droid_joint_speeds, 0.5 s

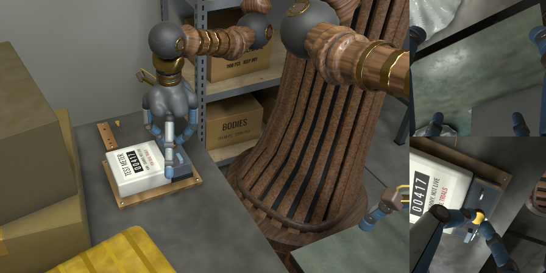R joints -49 18 38 100 -12 -114 -128, 600 -67 95, 0 0 -100, -72 70 0, 13, tips 0 -16 178, 146 0 158, 1 16 178, -145 0 158. L joints -11 61 72 91 -60 -106 19, 644 574 265, 0 0 -100, 0 -100 0, 195, tips 0 110 179, 110 0 179, 0 -110 179, -110 0 179. Torso joints 439. Camera 1132 573 793, -55 -54 -64, -71 71 1

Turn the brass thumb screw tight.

[-0.33, 0.10, 0.45, 0.01, -0.19, 0.05, 1.77, 0.93, 0.000, 0.000, 0.000, 0.000, 0.000, 0.000, 0.000, 0.000, 0.000, 0.000, 0.000, 0.000, 0.00, 0.00, 0.00, 0.00, 0.00, 0.00, 0.00, 0.00, 0.000, 0.000, 0.000, 0.000, 0.000, 0.000, 0.000, 0.000, 0.000, 0.000, 0.000, 0.000, -0.001]
